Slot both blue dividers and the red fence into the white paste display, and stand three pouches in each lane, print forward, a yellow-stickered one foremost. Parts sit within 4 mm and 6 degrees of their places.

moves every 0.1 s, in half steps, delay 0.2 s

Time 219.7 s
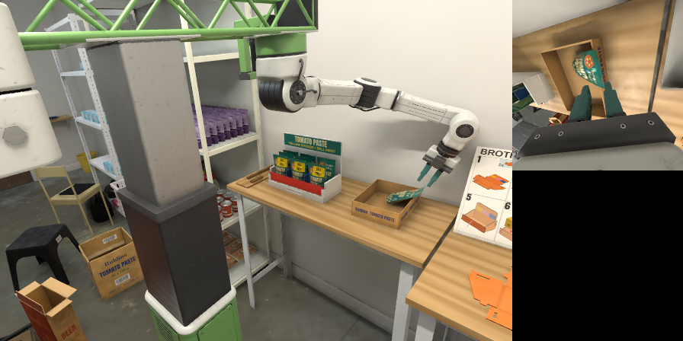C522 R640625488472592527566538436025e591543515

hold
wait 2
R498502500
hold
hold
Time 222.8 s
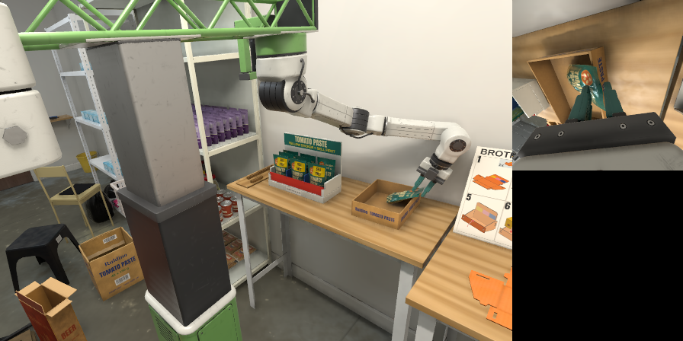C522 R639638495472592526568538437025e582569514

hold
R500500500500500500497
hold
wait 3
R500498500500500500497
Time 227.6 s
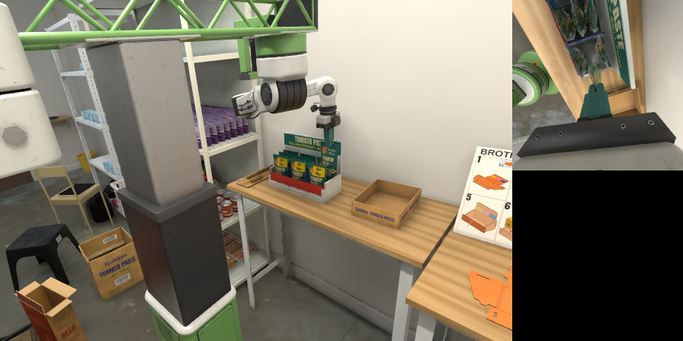C522 R563597540506600505576492565002e477551547

R488500512500496500500
R495500505
R498500502
hold
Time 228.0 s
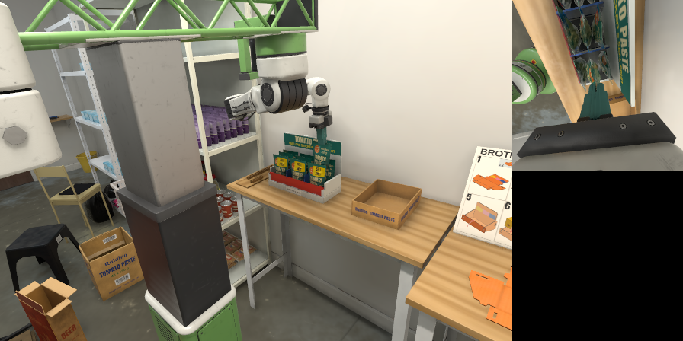C522 R559598544506600506572491569002e473551545

hold
hold
hold
hold
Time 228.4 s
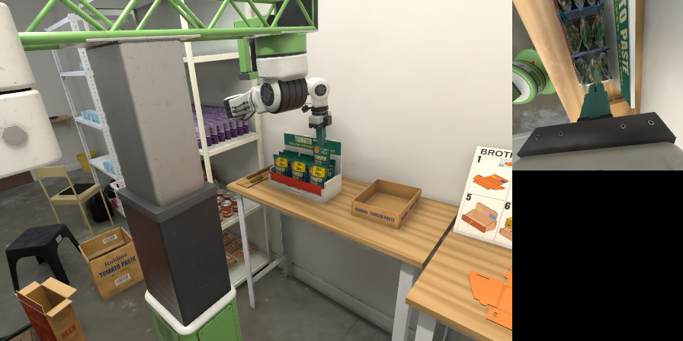C522 R559598544506600506572491569002e473551545

hold
hold
hold
hold
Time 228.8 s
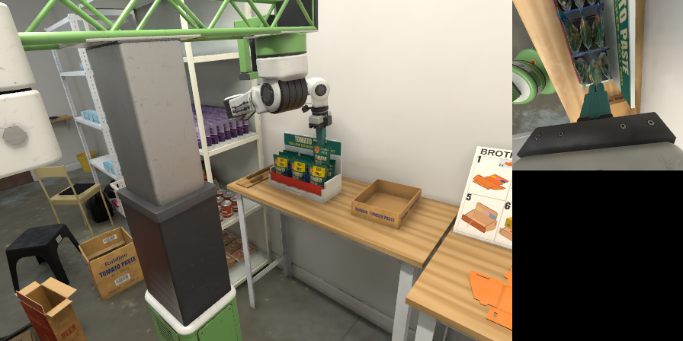C522 R559598544506600506572491569002e473551545

hold
hold
hold
hold
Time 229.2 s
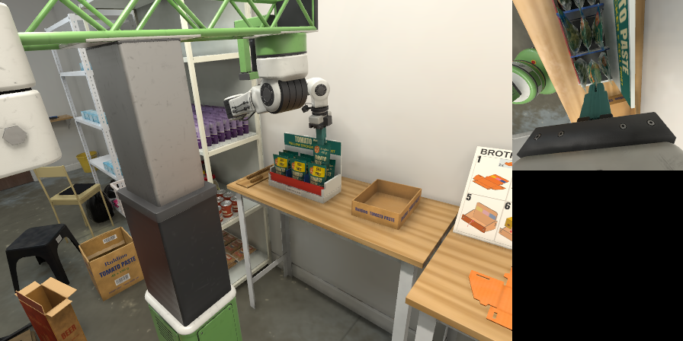C522 R559598544506600506572491569002e473551545

hold
hold
hold
hold
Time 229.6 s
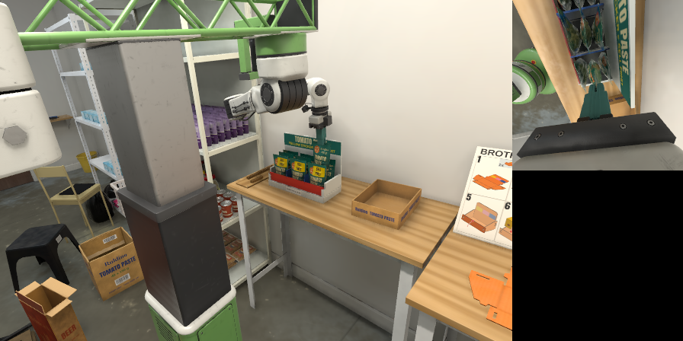C522 R559598544506600506572491569002e473551545

hold
hold
hold
hold
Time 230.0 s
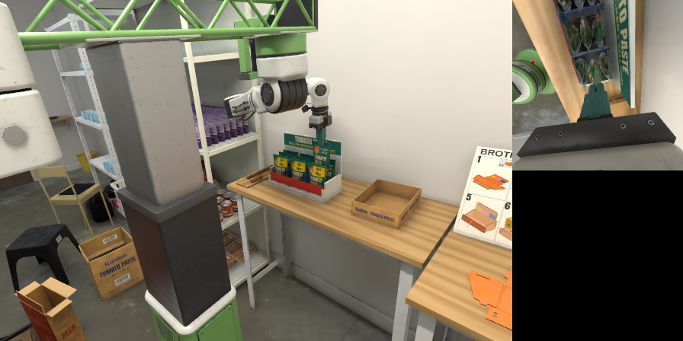C522 R559598544506600506572491569002e473551545

hold
hold
hold
hold
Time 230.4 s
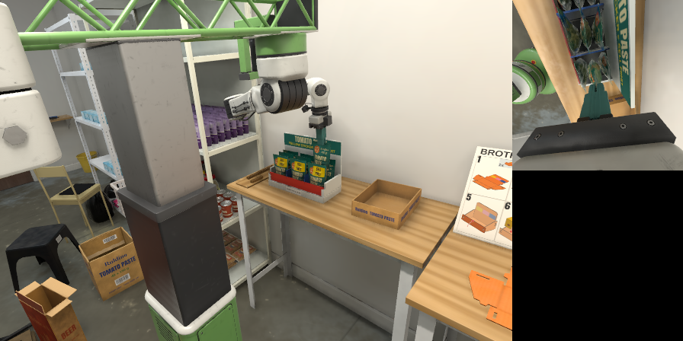C522 R559598544506600506572491569002e473551545

hold
hold
hold
hold
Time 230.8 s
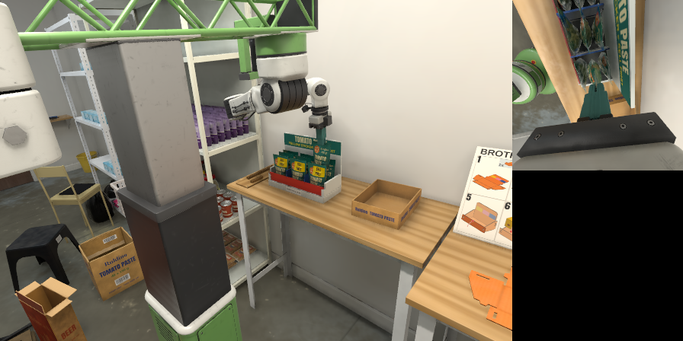C522 R559598544506600506572491569002e473551545

hold
hold
hold
hold
hold
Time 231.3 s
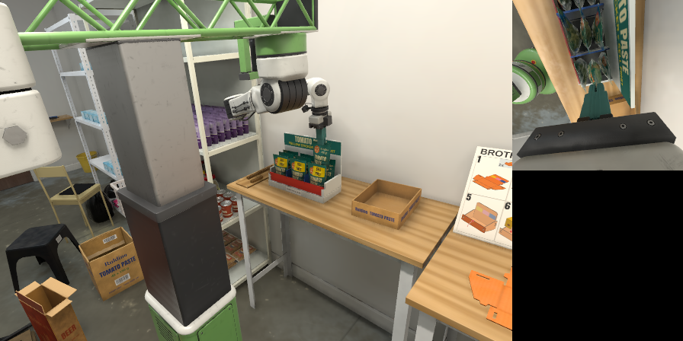C522 R559598544506600506572491569002e473551545

hold
hold
hold
hold
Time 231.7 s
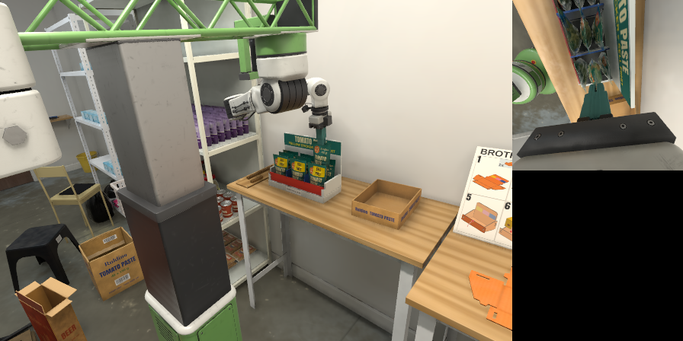C522 R559598544506600506572491569002e473551545

hold
hold
hold
hold
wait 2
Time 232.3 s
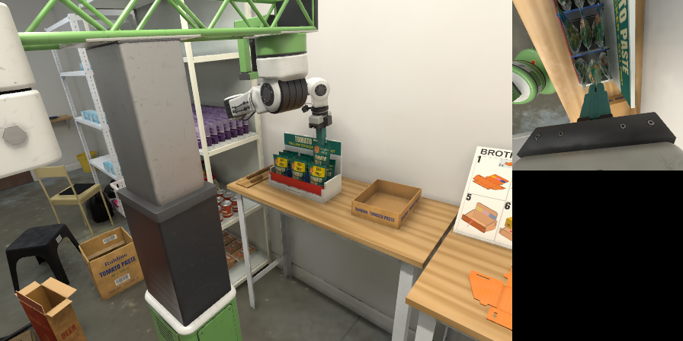C522 R559598544506600506572491569002e473551545

hold
hold
hold
hold
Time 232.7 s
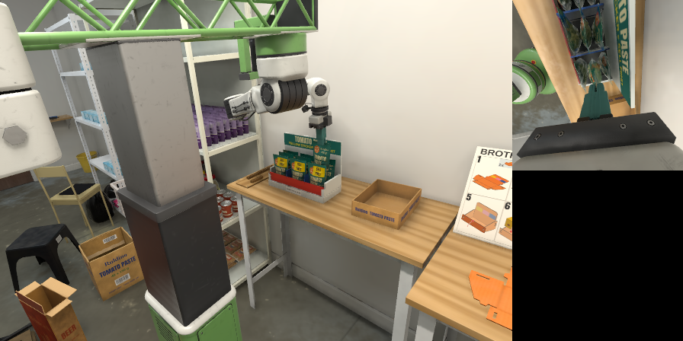C522 R559598544506600506572491569002e473551545

hold
hold
hold
hold
hold
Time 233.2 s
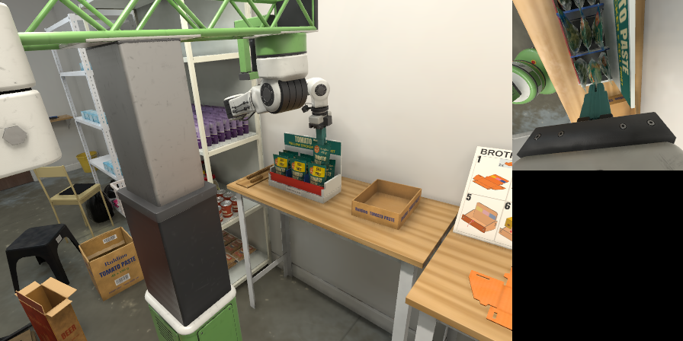C522 R559598544506600506572491569002e473551545

hold
hold
hold
hold
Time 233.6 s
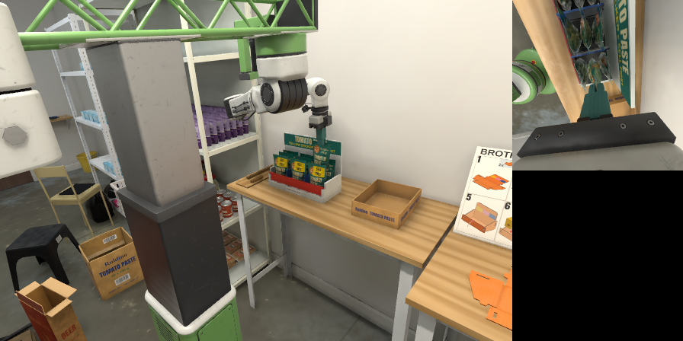C522 R559598544506600506572491569002e473551545

hold
hold
hold
hold
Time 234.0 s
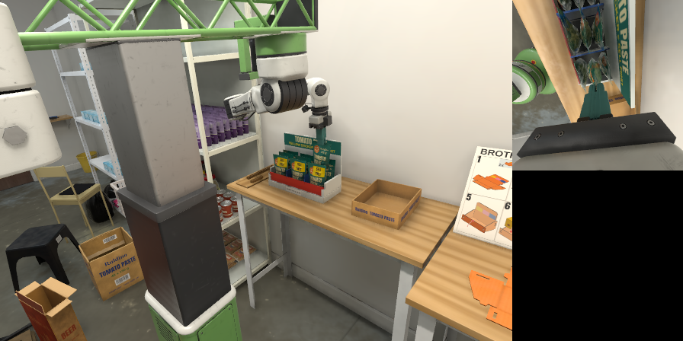C522 R559598544506600506572491569002e473551545

hold
hold
hold
hold
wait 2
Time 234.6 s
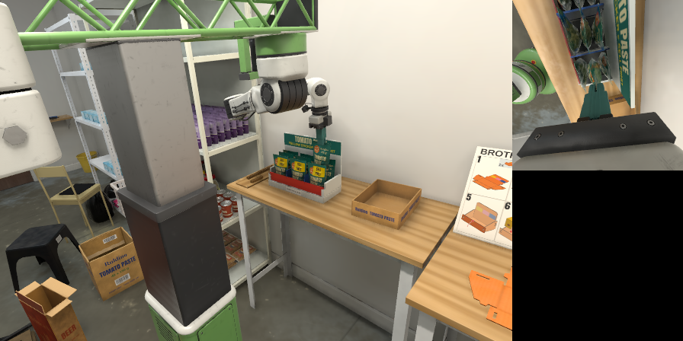C522 R559598544506600506572491569002e473551545

hold
hold
hold
hold
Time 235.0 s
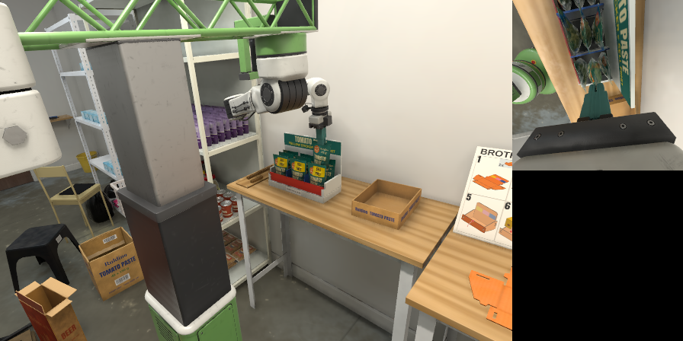C522 R559598544506600506572491569002e473551545

hold
hold
R500514498
R501532496e495514495
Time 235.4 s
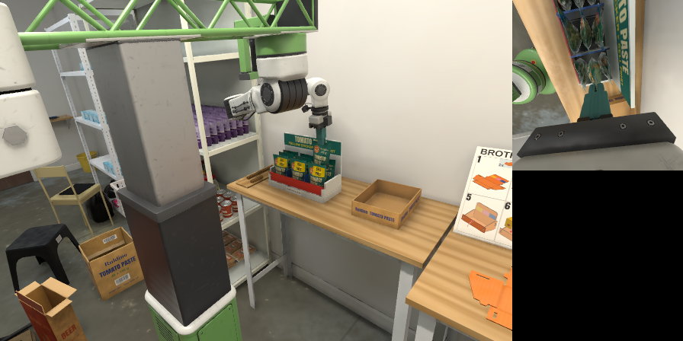C522 R559598544506600506572491569002e473551545

R501560496e496526490
R501578496
R502580498
R502566498
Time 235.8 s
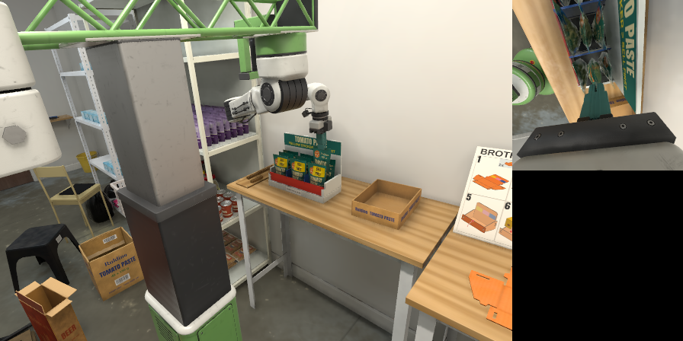C522 R559608543506600506572492569002e473557543

R500544500
R500524500
hold
hold
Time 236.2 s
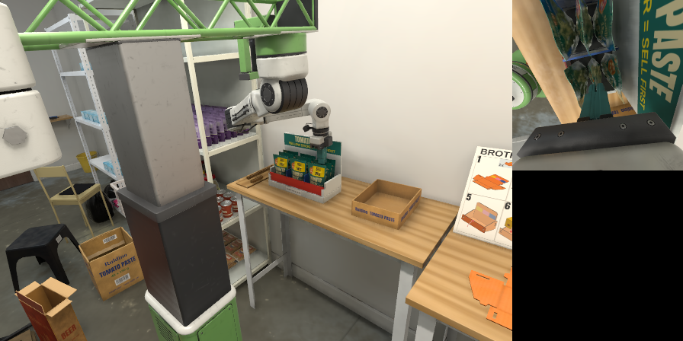C522 R559620543506600506572491569002e473563541

hold
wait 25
R500502500500500500518
hold
hold
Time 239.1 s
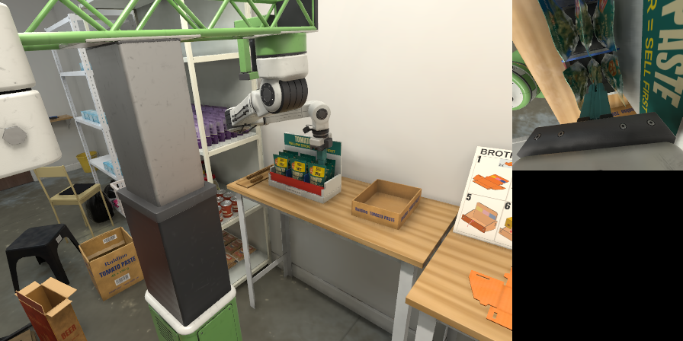C522 R559621543506600506572491569002e473563541

hold
hold
hold
R500496500
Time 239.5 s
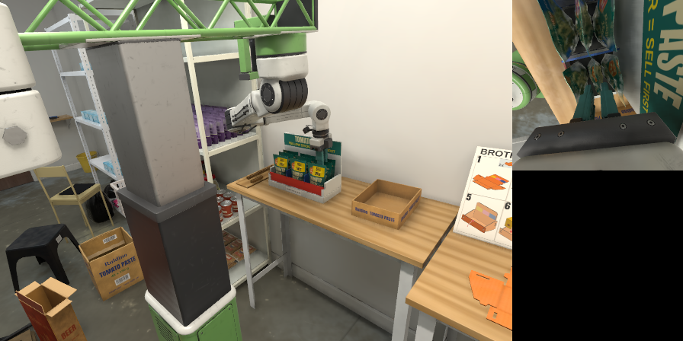C522 R559621543506600506572491569020e473563541

R500488500
R498474500500496500500
R492454503500490498500
R487440506499484496500
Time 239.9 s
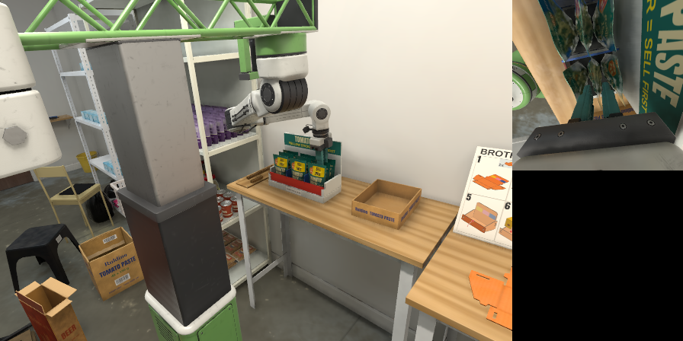C522 R559620543506600506572491569020e473562541

R479434509499472496500
R476436514499460496500
R470446517497450494500
R466460518494444491500e464496477
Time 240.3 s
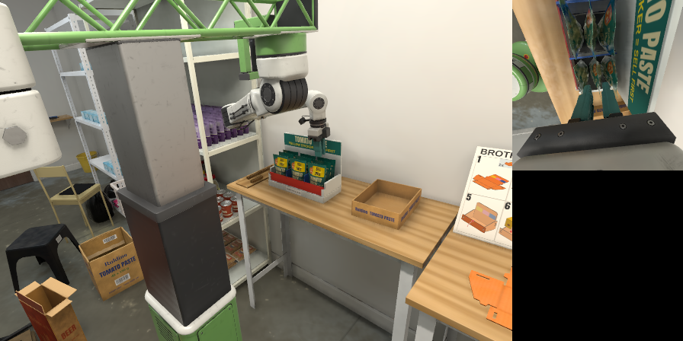C522 R556607545508599507559490580020e468557540

R466474518496440490500
R468480517496438490500
R468482517494438491500
R466482518494438491500
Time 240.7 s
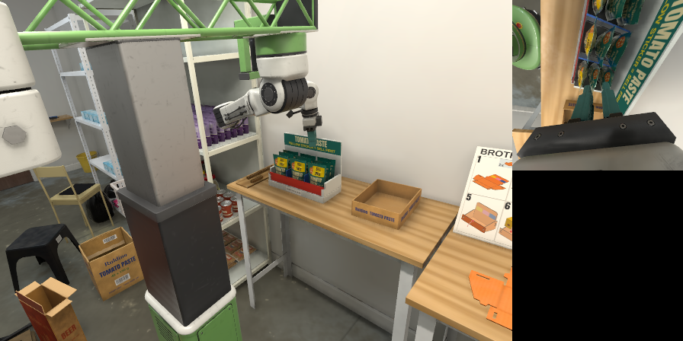C522 R549599549511599508520490597020e461558535

R468484517496438490500e473508474
R468484517496438490500e466482479
R468482517496440490500e467474481
R470484515497444492500e475490482
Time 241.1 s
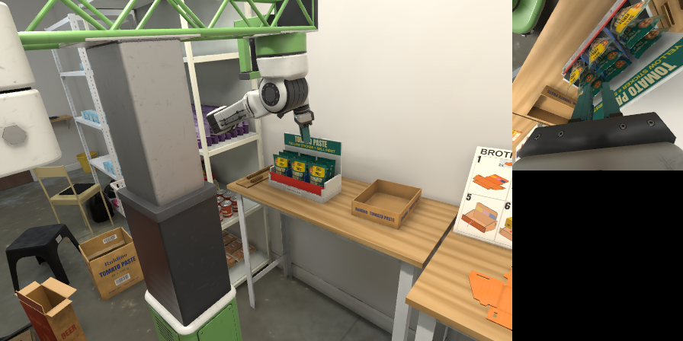C522 R542595553514598511472493596020e454558529

R476486512497452492500e485504482
R481490509497464494500e488506486
R489492506497476496500
R494496503498486498500
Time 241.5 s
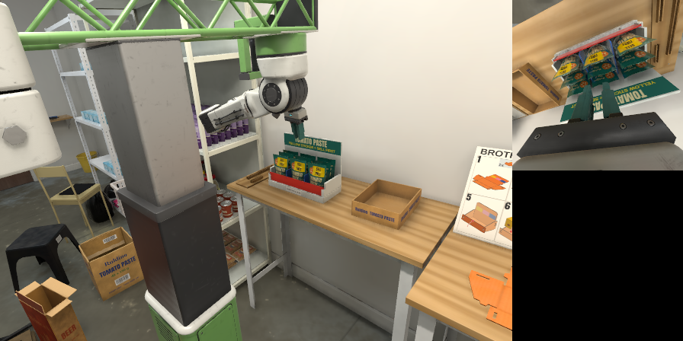C522 R536592556515598514438499578020e450558526

hold
R498500500
hold
hold
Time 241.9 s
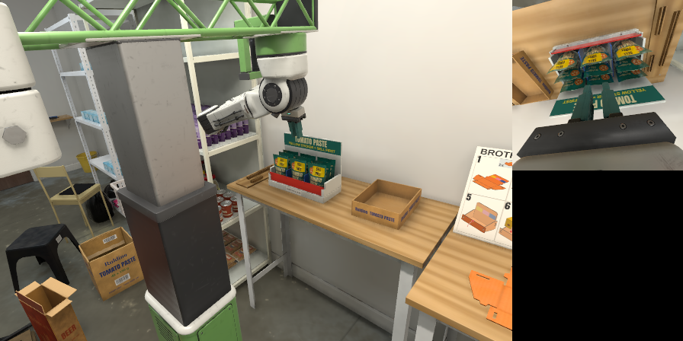C522 R534591557515598514431500572020e450558525

R509502492
R517504483500500502500
R533506466498500502500e522490525
R547508452495498505500e531470542
R565514437493498507500e554476558
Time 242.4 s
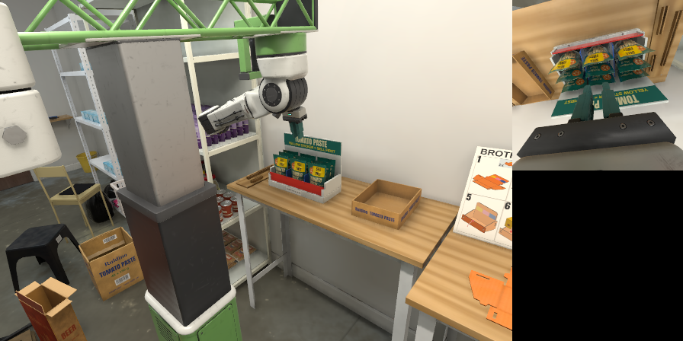C522 R537592554514598514431500572020e452558528

R577518425493498507500e578476568
R584522419493498507500e595478572
R587526423493498507500e612496565
R590538433493500505500e621520549
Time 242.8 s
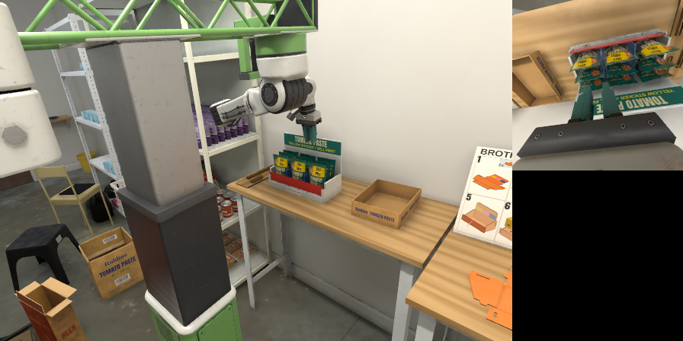C522 R552595540509599510430499571020e468552542

R592548443491498506500e623534535
R590558453493498507500
R587568464493498505500
R579578475495500505500
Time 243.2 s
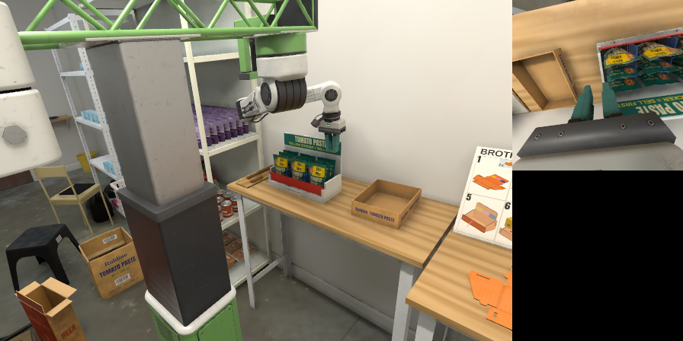C522 R571604526504600504429500570020e495558551

R567582487496500503500
R550578496498500500500
R535568500e529526489
R521548503
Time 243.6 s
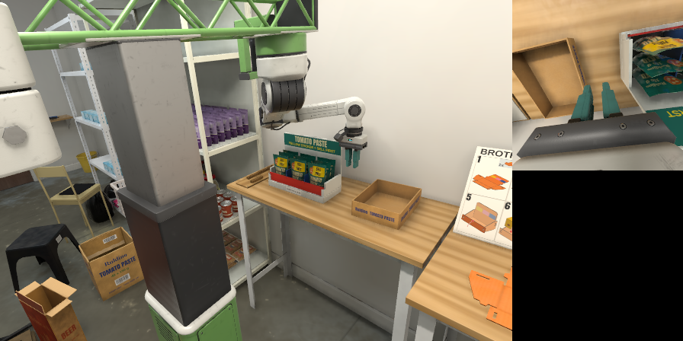C522 R587621521500600500428500570020e511568549

R511530504
R505514503
hold
hold
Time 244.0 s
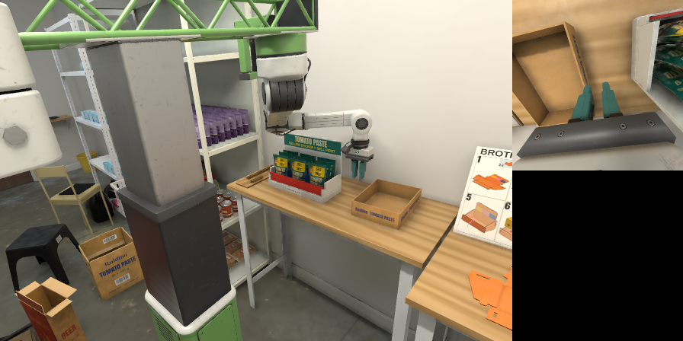C522 R592631522500600500429500570020e513570548

hold
hold
R500506500
R500518500
R500532498
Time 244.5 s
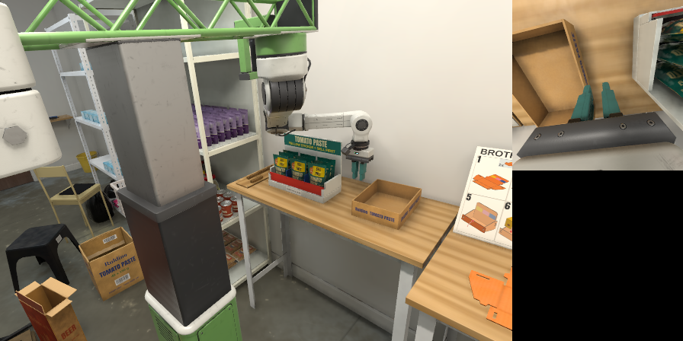C522 R592632522500600500429500570020e513571548

R500544498
R501546496
R503542493
R510526488
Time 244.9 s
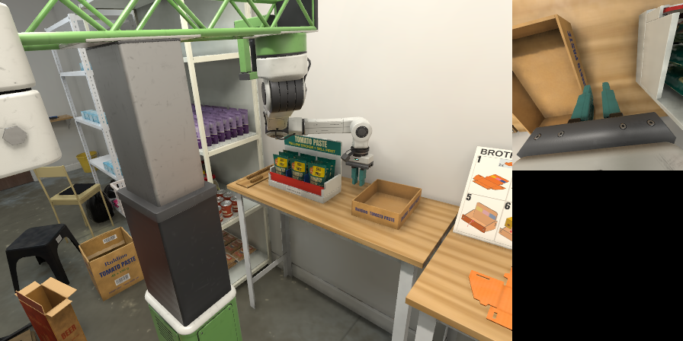C522 R592640522500600500429500570020e513575545

R517514481
R528504471
R537500464e550504494
R544500458e558504493
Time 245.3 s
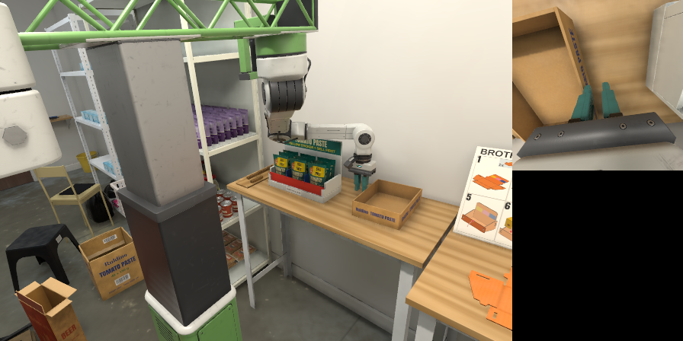C522 R596644518500600500429500570020e517578543

R544500456e557506489
R540500459
R533498468
R521494478
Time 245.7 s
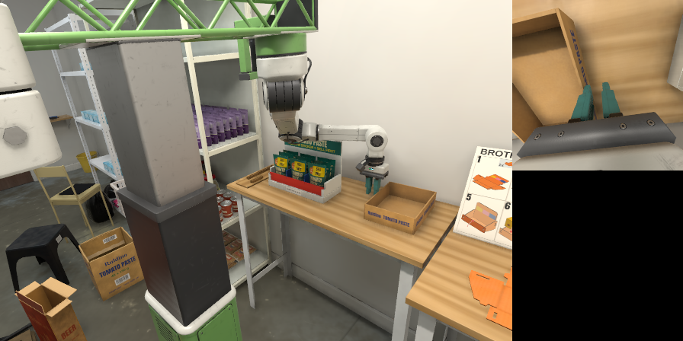C522 R605645509500600501428500570020e529579541

R510488488
R498476498
R488464504
R478448500
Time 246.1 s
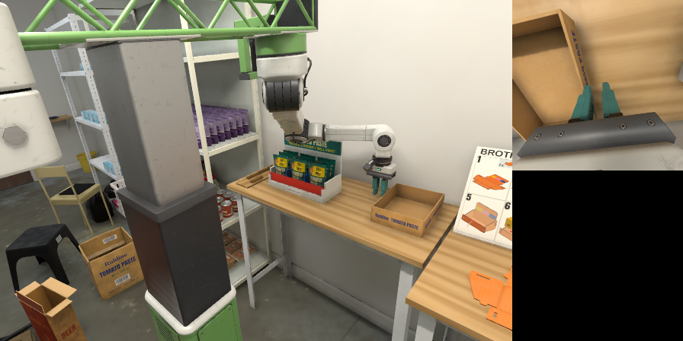C522 R607642506500600501428500570020e532579541

R470434489
R466422475e493472517
R462416468e499464520
R460414466e506444527
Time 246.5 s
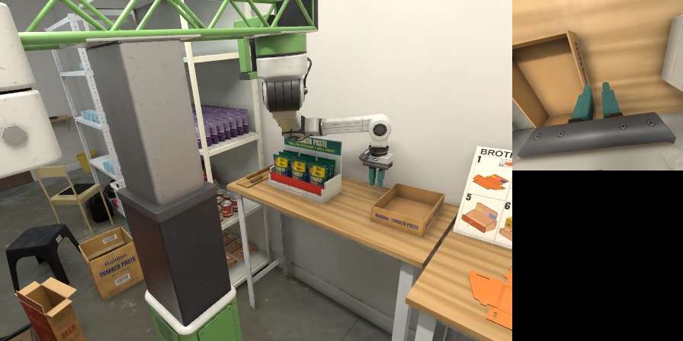C522 R601628504501600501429500570020e529574544

R462420468e513426530
R472440474e514430526
R483462483498500502500e510458515
R492482491
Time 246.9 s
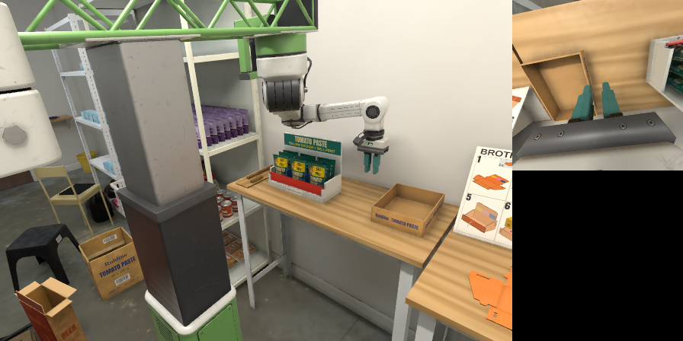C522 R594612497501600501429500570020e531561550

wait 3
R500500500500500500540
R500500500500500500540
R500500500500500500540
R500498500500500500540
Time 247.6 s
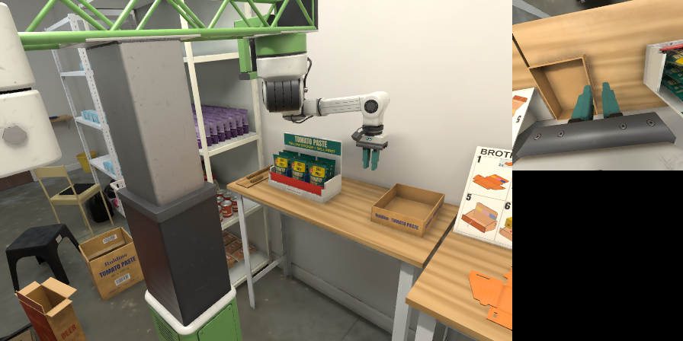C522 R593610496500600500429500570020e532559551

R500498500500500500540
R500500500500500500540
R498500500500500500540
R498500500500500500540
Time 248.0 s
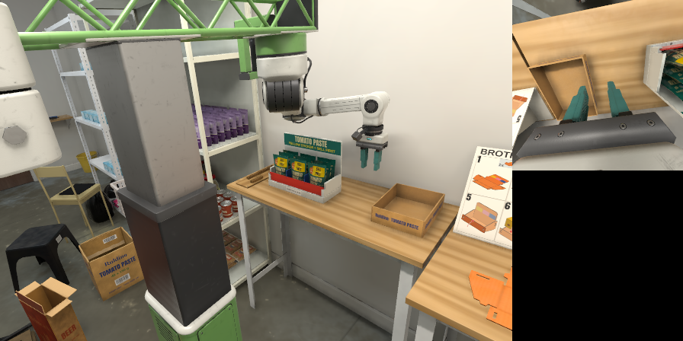C522 R593609496500600500429500570046e532559551

R500500500500500500535
hold
R500498498
hold
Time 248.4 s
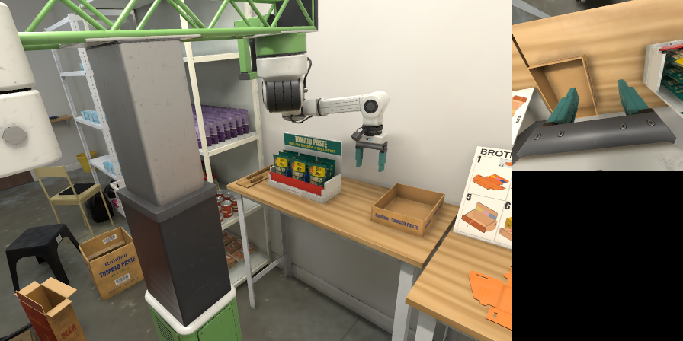C522 R593610496500600500428500570082e531559551

hold
R500500500
hold
hold
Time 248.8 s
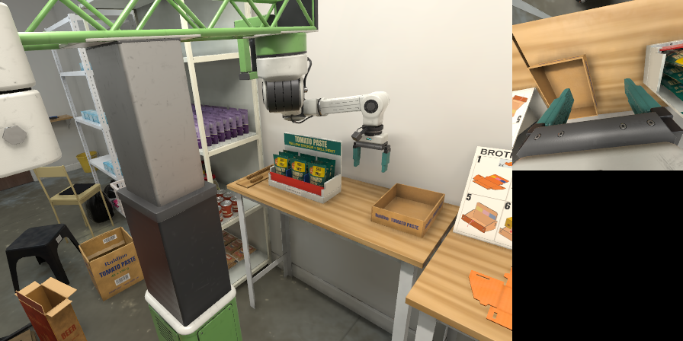C522 R593609496500600500429500570094e532559551

hold
hold
hold
hold
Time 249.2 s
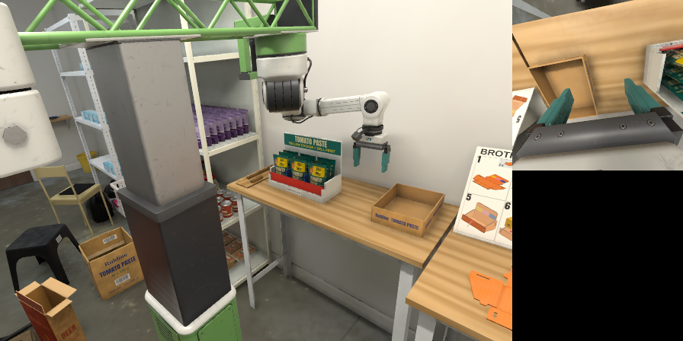C522 R593610496500600500429500570094e532559551

hold
hold
hold
hold
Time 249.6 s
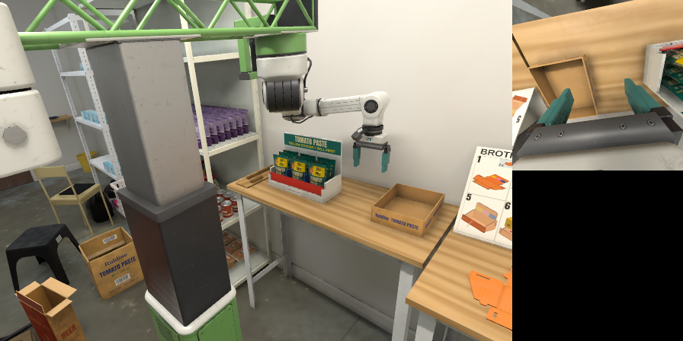C522 R593610496500600500429500570094e532559551

done
